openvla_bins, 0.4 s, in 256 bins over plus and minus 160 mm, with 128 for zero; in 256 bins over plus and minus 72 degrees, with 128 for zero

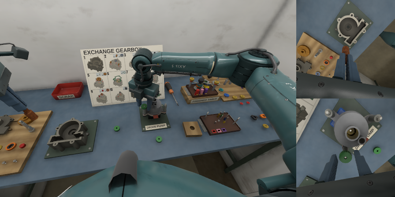R -17 31 509, 0 72 69, 87 35 -36, 38. L -378 21 341, 0 71 71, 55 59 -59, 5. Base. Head -9 45. Camera 1356, 0 -71 -70

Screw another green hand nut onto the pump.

116 120 113 128 108 108 89 128 128 128 128 128 128 0 128 128 128 128 128
